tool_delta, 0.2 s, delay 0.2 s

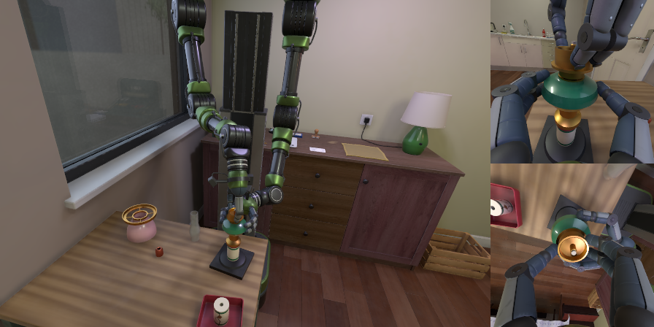R -4 449 629, -1 100 7, -21 -7 97, 39, tips 0 -28 146, 12 27 147, -12 28 147. L -5 501 635, -33 0 -95, -95 0 33, 68, tips 0 42 145, 12 -41 146, -12 -45 147. Base. Camera 1420, 2 41 91, 100 -6 0

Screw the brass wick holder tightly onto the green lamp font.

R501501501500495578482t500537481i500471489m500471489 L500499500500500500485t500458486i500533492m500538491 B500500500
